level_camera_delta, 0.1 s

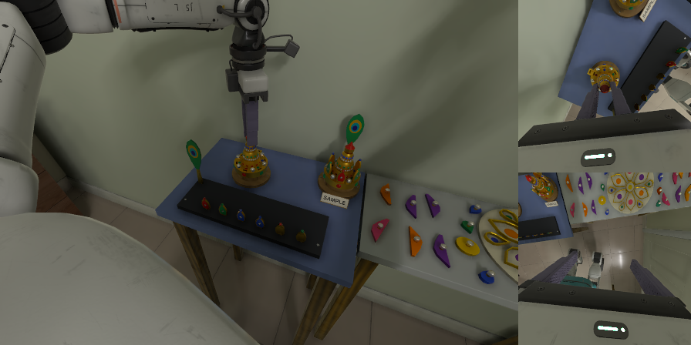R 344 75 70, 0 100 0, 78 0 -62, 128. L -21 323 480, 0 100 1, 24 1 -97, 29. Base. Head 38 43. Camera 437, 0 68 73, 100 0 0

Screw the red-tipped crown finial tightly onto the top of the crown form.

L500500500500500500488 B500500500
